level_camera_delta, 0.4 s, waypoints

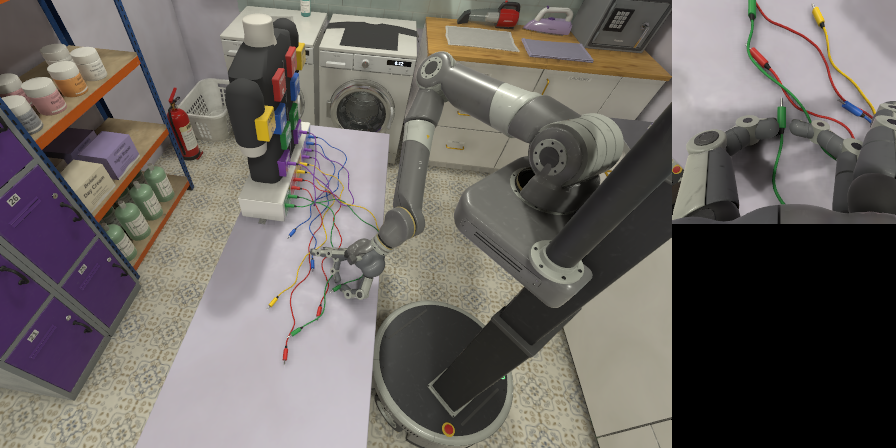R 39 878 504, -58 78 -23, -53 -15 83, 12, tips 0 -18 157, 30 122 159, 0 17 160, -30 124 157. Base. Camera 887, 3 76 64, 100 -3 0

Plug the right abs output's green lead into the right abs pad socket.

R502502502500500500488t500503501i500503497m500494500r500501500 B500500500
